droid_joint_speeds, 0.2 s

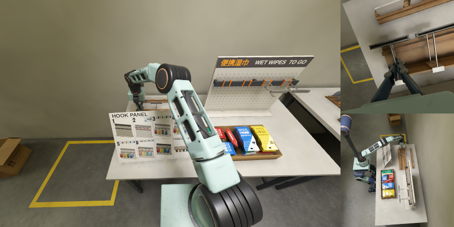R joints -18 64 25 60 -28 56 -136, 610 338 67, 8 3 -100, 0 -100 -3, 2. Torso joints 323. Base. Camera -2 134 716, 66 -1 -75, -2 -100 0

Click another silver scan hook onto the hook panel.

[0.11, -0.26, 0.02, 0.07, 0.13, 0.23, 0.16, 1.00, 0.000, 0.000, 0.000, 0.00]
